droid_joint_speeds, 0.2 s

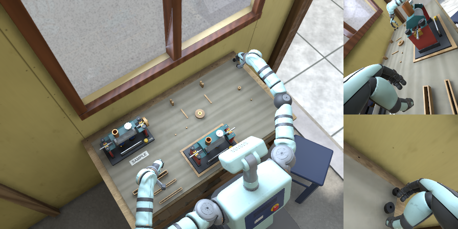R joints 93 68 -58 45 94 -71 38, 751 -489 46, 0 0 -100, 95 -30 0, 44, tips 12 11 104, 20 67 105, 6 67 105. L joints 101 119 -65 128 145 -66 -2, 440 291 134, 0 0 -100, -62 79 0, 29, tips 13 -19 104, 20 -60 106, 6 -60 106. Torso joints 87. Base. Camera 45 435 1609, 37 -22 -90, -55 -83 -3

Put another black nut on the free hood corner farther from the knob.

[0.00, 0.00, 0.00, 0.02, 0.00, 0.00, 0.02, 0.46, 0.000, 0.000, 0.000, 0.000, 0.000, 0.000, 0.000, 0.000, 0.000, 0.00, 0.00, 0.00, 0.00, 0.00, 0.00, 0.00, 0.64, 0.000, 0.000, 0.000, 0.000, 0.000, 0.000, 0.000, 0.000, 0.000, 0.000, 0.000, 0.000, 0.00]
